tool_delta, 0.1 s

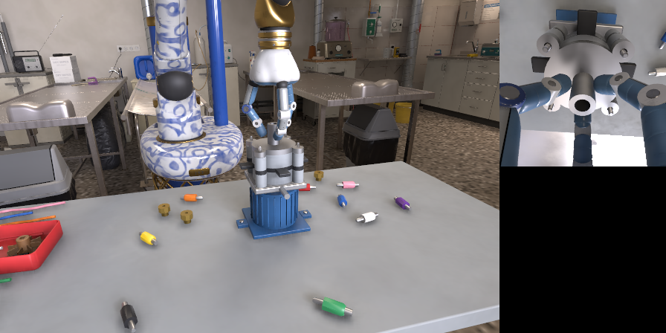R 41 158 599, -2 100 0, 97 2 -24, 26, tips 0 -21 146, 17 10 146, -18 11 146. Base. Camera 1160, -1 36 93, 100 3 0

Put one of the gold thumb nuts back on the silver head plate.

R500500484500500500503t500498500i502501501m499500500 B500500500
